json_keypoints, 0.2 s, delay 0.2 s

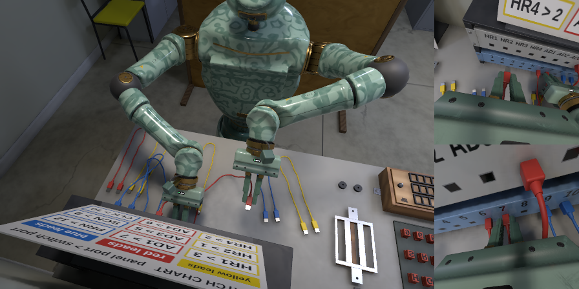R 709 -106 63, 76 0 -65, -1 -100 -1, 14. L 633 81 187, 71 -1 -70, -2 -100 0, 14. Base. Camera 901 68 805, -55 -14 -82, -22 97 -2
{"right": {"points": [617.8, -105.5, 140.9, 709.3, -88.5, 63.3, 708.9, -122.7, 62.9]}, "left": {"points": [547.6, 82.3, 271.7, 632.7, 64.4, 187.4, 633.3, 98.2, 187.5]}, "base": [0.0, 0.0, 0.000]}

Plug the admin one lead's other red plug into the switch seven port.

{"right": {"points": [624.2, -105.8, 140.2, 715.6, -95.8, 62.6, 715.4, -115.8, 62.3]}, "left": {"points": [547.6, 82.4, 271.9, 632.8, 71.4, 187.5, 633.1, 91.4, 187.6]}}
